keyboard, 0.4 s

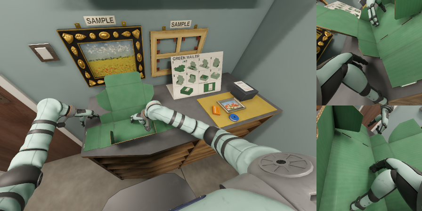R -105 553 347, -2 100 2, -92 -3 39, 81, tips 13 -11 103, 17 89 104, 4 90 105. L -387 545 360, 2 100 -3, -80 0 -59, 61, tips 13 11 103, 13 -89 104, 6 -37 63. Base. Head -18 44. Camera 565, 2 74 67, 100 -2 0

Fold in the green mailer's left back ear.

R> thumb 0 4 1 L> d24 r8 s33 k6 e8 l4
